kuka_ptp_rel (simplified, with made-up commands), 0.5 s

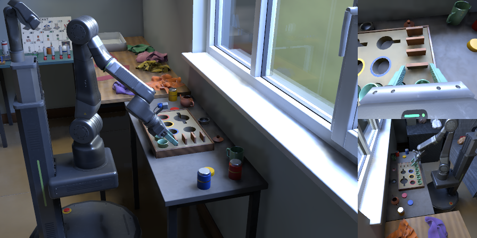R joints 28 11 117 54 22 -72, 415 -155 797, 67 -2 -74, -2 -100 0, 65. Torso joints 253. Base. Camera 4 -1598 1584, 26 87 -42, 96 -29 0

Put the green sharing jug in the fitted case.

PTP_REL {A1 -3.84, A2 -6.19, A3 -3.35, A4 -20.41, A5 4.40, A6 25.35}
